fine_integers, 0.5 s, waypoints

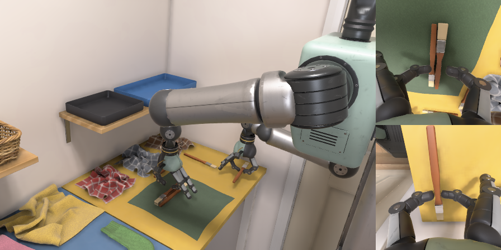R 362 -265 839, 1 0 -100, 100 9 1, 12, tips 0 -17 129, 23 86 142, 0 13 131, -23 92 138. L 533 20 842, -4 0 -100, 100 2 -4, 26, tips 0 23 129, 23 -103 129, 0 -20 130, -23 -100 131. Base. Camera -24 854 1549, 47 -79 -41, -84 -54 8
36190,-26539,83858,21137,23115,148,1200,0,-1714,12880,2303,8594,14154,0,1256,13059,-2303,9197,13800,53320,1955,84209,-21757,-22298,378,2580,0,2312,12866,2303,-10278,12893,0,-2038,13029,-2303,-10024,13132,0,0,0

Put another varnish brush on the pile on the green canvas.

41586,-17914,85181,21277,22721,482,0,0,-1368,12740,2303,8477,14233,0,753,12888,-2303,9213,13795,53905,5509,85893,-21811,-22341,351,2629,0,2300,12871,2303,-10270,12902,0,-2066,13042,-2303,-10312,12857,15,10,1
